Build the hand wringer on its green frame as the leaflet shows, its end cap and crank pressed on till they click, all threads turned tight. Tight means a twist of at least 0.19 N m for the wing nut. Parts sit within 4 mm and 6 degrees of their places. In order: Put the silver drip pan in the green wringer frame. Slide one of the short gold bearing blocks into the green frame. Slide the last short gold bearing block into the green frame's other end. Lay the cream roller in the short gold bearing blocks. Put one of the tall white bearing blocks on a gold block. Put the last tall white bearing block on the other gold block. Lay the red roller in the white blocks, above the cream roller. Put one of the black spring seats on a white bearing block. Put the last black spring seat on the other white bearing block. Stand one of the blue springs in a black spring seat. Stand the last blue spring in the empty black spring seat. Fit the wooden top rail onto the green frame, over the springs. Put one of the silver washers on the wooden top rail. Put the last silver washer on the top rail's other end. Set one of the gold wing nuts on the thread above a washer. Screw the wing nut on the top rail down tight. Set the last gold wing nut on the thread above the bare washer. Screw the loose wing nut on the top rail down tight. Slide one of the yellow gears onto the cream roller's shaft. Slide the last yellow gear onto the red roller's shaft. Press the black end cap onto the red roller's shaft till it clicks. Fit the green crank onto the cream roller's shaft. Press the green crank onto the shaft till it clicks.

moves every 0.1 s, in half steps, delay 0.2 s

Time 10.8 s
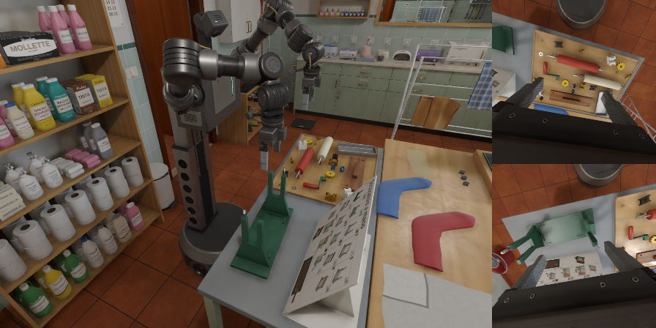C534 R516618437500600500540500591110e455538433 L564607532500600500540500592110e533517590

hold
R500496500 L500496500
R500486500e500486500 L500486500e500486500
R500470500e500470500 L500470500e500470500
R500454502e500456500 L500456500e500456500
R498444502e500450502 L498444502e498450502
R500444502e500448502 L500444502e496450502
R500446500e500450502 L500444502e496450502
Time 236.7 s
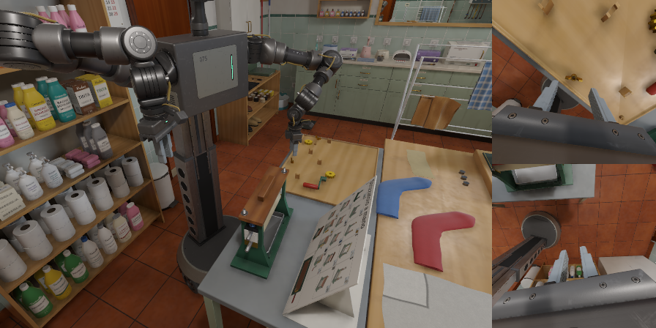C534 R439598408500600500474500403024e380518398 L554675543500600500509500400059e595574578

hold
L498500500
L498500498
hold
hold
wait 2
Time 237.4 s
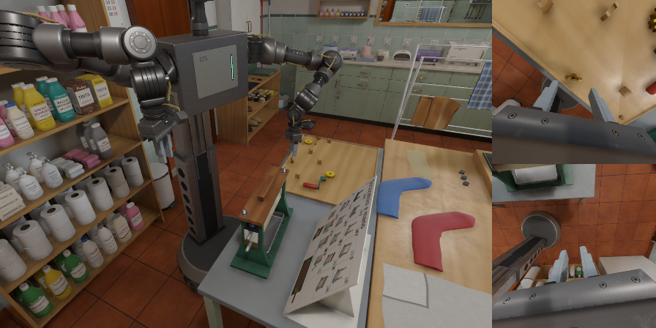C534 R439598408500600500474500403024e380518398 L554675543500600500509500400059e595575578

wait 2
L500524502500496500500
L502548504500492500500
L500560504
L502554502
L500542502
L500530500
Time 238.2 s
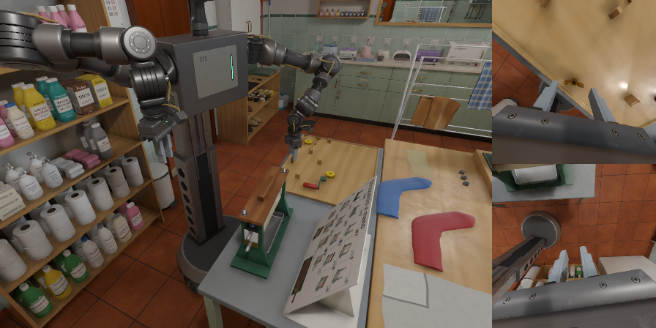C534 R439598408500600500474500403024e380518398 L554684543500600500513500401059e593581579

L500514498498498500500
L500506500
hold
L500500500500500500494
hold
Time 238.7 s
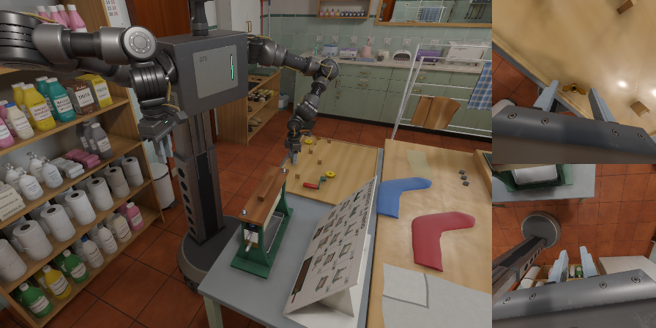C534 R439598408500600500474500403024e380518398 L554689543500600500514500401059e592584579

hold
L500500500500500500494
hold
L500500500500500500494
hold
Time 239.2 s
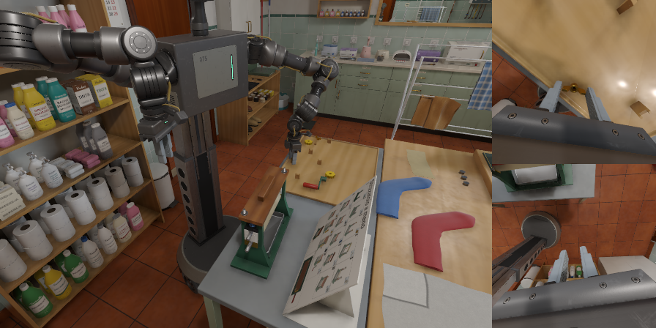C534 R439598408500600500474500403024e380518398 L554689543500600500513500401047e592584579

L500500500500500500494
hold
L500500500500500500494
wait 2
L500468500500500500490
L500436498
L500400482500498500500e520432480
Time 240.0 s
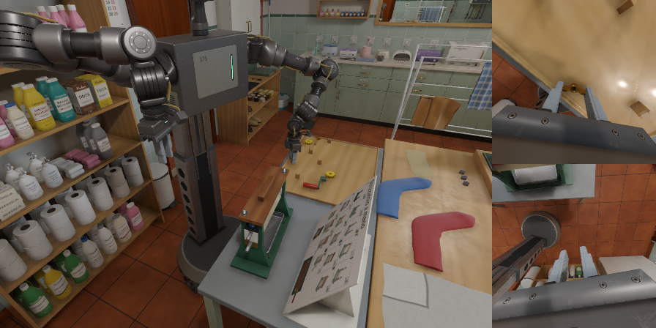C534 R439598408500600500474500403024e380518398 L554688543500600500513500401041e592583579

L500384466500496500500e517420454
L499376434502492500500e519408422
L498384409502488500500e509410400
L492396388502486500500e495412379
L486404376502484500500
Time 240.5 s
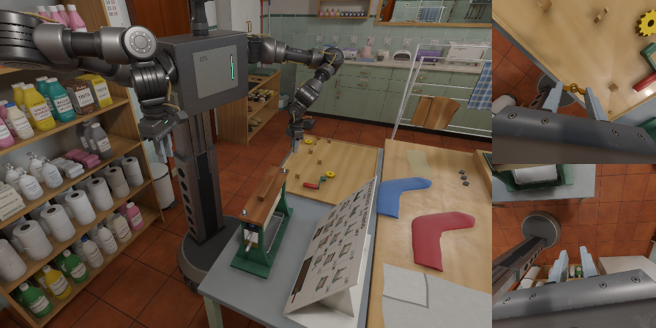C534 R439598409500600500474500403024e380518398 L554663535500600499517499401041e596565568

L478414371502484500500
L473420366500482500500
L465428367500480500500e451422380
L459432367500480500500e441418383
L448434367500478500500e432428388
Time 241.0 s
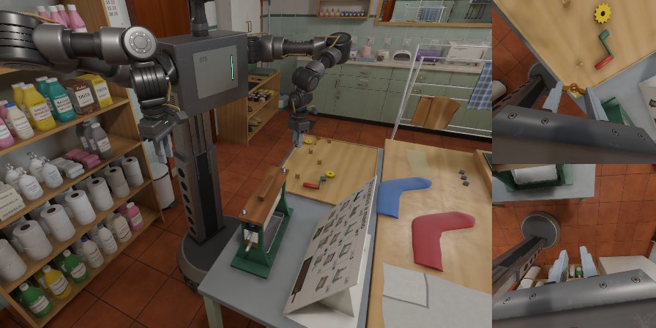C534 R439598408500600500474500403024e380518398 L550642505500600500531500405041e589546539

L440434369498476500500e429450397
L440440369498474500500e424462403
L448448367500476500500e416458408
L457458364500478502500e405460411
L466468369498480500500e408472421
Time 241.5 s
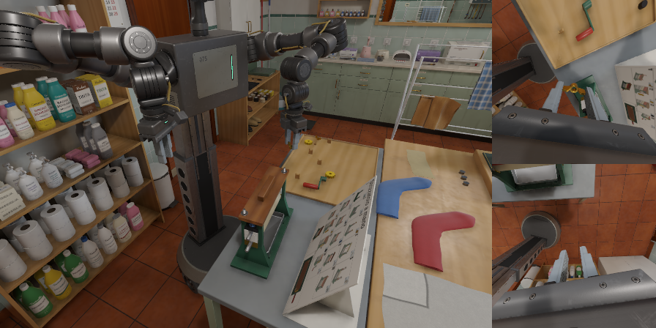C534 R439598408500600500474500403024e380518398 L537627473500600500549500413041e571533513

L474482392498482500500
L481494421498488500500
L491500459498494500500
L500502486
hold
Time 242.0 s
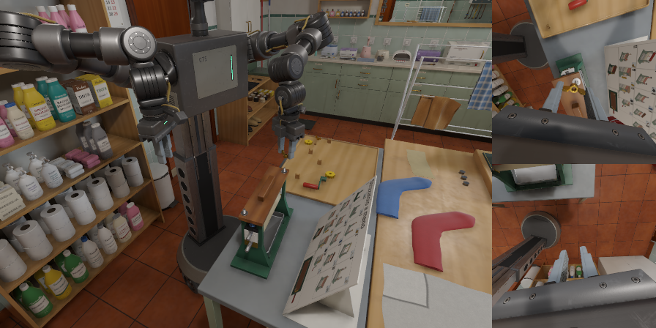C534 R439598408500600500474500403024e380518398 L530621447500600501560501420041e554530499

hold
hold
hold
hold
hold
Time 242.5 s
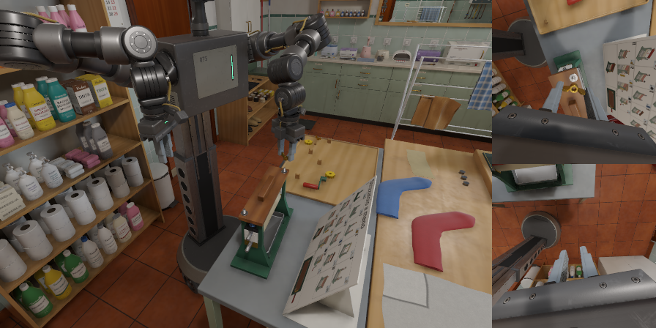C534 R439598408500600500474500403024e380518398 L530622447500600500561500421041e555531499

hold
hold
hold
hold
L502500502
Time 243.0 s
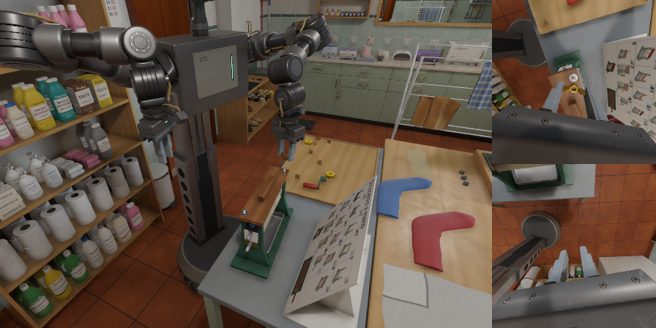C534 R439598408500600500474500403024e380518398 L530622447500600500561500421041e555531499

hold
hold
hold
hold
hold
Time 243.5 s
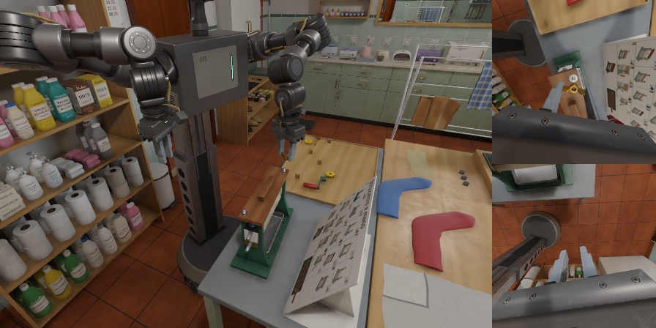C534 R439598408500600500474500403024e380518398 L530622447500600500561500421041e555531499

hold
L496522498
L494544497
L494552499
L500540498
L500532500
L500526500500506500500
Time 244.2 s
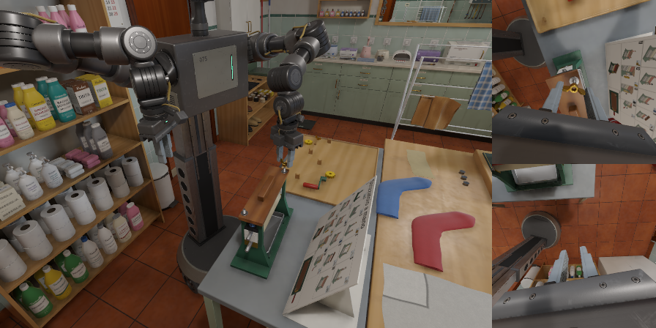C534 R439598408500600500474500403024e380518398 L529630446500600500561500420041e555537497

L500516502498542498500
L500506500500584498500e488480497
L500502500500612500500
L500502500500618500500e480466496
L500502500500620500500
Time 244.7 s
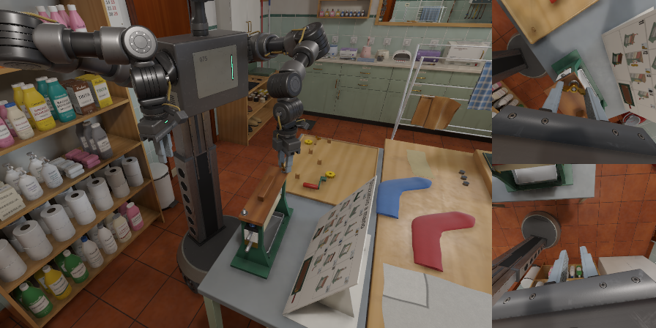C534 R439598409500600500474500403024e380518398 L530633446500600500521500402041e553536496

L500502500500618498500
L500502500500618498500e490488497
L500502500500610500500
L500502500502574500500e498502498
hold
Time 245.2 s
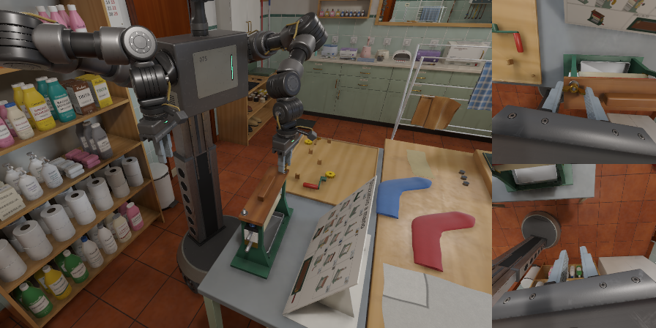C534 R439598408500600500474500403024e380518398 L530633446500600499431500428041e550530496

hold
L500502500500500500500
hold
L500502500500500500510
hold
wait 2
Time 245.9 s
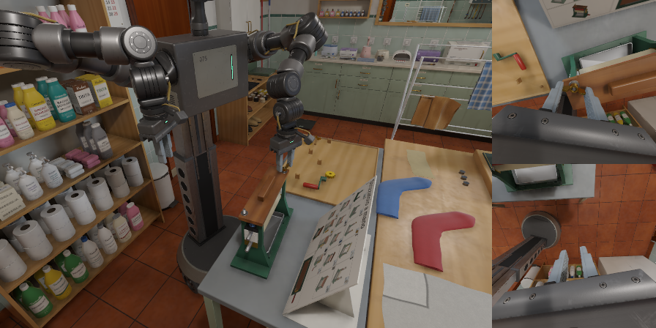C534 R439598408500600500474500403024e380518398 L530633446500600500420500440041e550530496

L496498504
L489494513
L487492523
L495494530
L510498533
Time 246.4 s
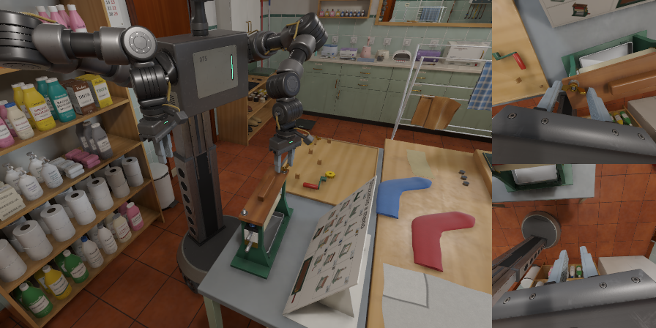C534 R439598408500600500474500403024e380518398 L528633448500600500420500439051e551530496

L524500535
L537502530
L542500521
L542500507500496500500
L539498490500488500500
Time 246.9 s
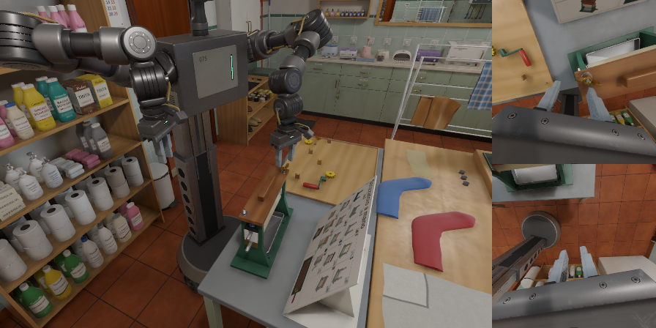C534 R439598408500600500474500403024e380518398 L533633455500600500421500439051e557528502

L529500477500480500500
L516500466500478500500
L496502461500478500500
L476500465500480500500
L462500478500478500500
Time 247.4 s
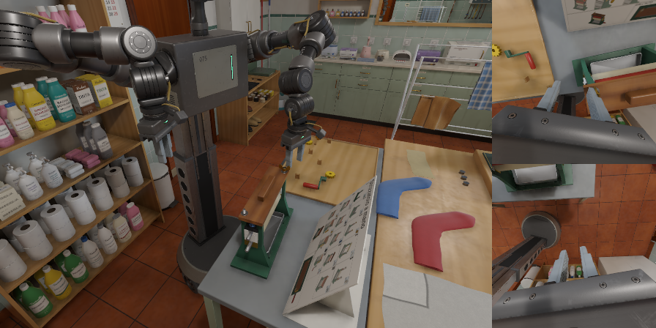C534 R439598408500600500474500403024e380518398 L539633451500600500429500430051e557531501

L451500492500478500500
L454500515500478500500
L462500534500480500500
L481500546500478500500
L501500548500478500500e526492521
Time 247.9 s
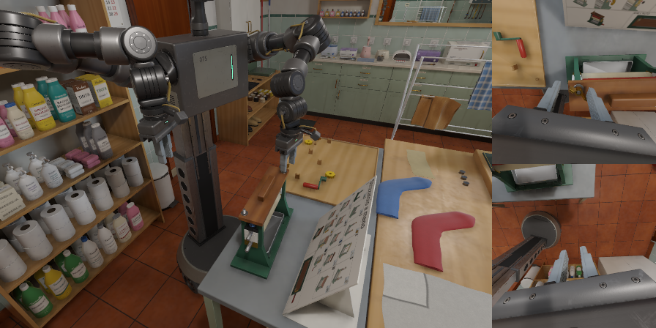C534 R439598408500600500474500403024e380518398 L530633449500600500442500418051e554532498

L520500540500478500500
L533500526500480500500
L540500506500480500500
L536500486500478500500
L525500471500478500500
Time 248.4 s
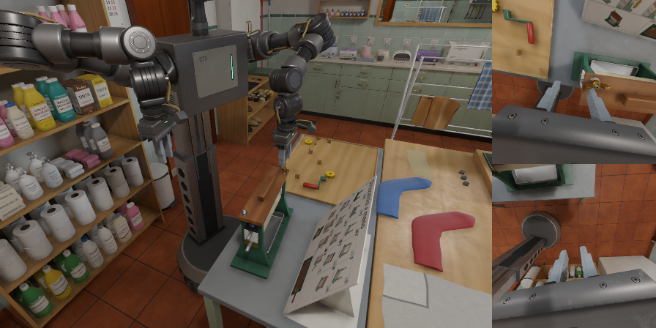C534 R439598408500600500474500403024e380518398 L532633457500600499457500410051e561532503

L506500460500478500500
L484500460500480500500
L468498466500478500500
L454500483500478500500
L449500502500478500500
